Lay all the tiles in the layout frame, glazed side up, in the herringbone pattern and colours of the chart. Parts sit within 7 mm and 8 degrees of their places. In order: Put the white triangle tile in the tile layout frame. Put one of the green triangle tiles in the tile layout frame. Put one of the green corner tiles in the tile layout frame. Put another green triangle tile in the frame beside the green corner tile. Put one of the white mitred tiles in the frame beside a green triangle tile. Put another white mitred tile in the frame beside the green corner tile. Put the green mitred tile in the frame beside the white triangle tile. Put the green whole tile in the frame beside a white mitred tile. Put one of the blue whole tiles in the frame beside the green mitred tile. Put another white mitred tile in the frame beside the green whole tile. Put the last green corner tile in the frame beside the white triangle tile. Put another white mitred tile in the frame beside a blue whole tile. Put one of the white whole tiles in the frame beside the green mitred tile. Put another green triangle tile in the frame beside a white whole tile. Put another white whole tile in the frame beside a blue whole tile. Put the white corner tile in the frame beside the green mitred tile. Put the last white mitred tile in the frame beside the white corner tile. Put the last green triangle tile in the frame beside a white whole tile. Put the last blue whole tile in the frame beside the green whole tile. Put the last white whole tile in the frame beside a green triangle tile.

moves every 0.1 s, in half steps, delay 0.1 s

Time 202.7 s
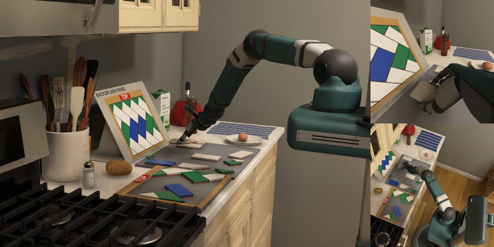C512 R500619751438578512518499598032t515514625i515577625m507545563e560519664

R523486378500482484500
R523496374500482484500
R522500370498480484500
R522498370498480484500
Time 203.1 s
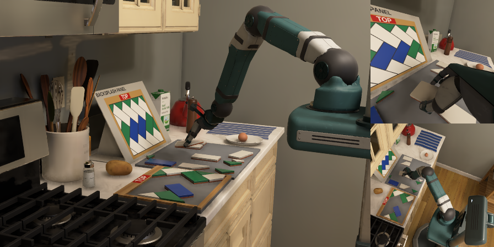C512 R506616726446584506505497600032t515514625i515577625m507545563e559500658

R522498370500478484500
R522500370500476484500
R520500368500476486500t502512498
R520500368500474486500
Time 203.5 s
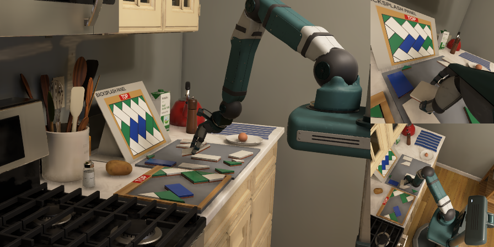C512 R512616699455589498489496599032t515514625i515577625m507545563e558489650

R520502368500472484500
R518504369500470484500
R514506371500468486500
R513510375502468486500
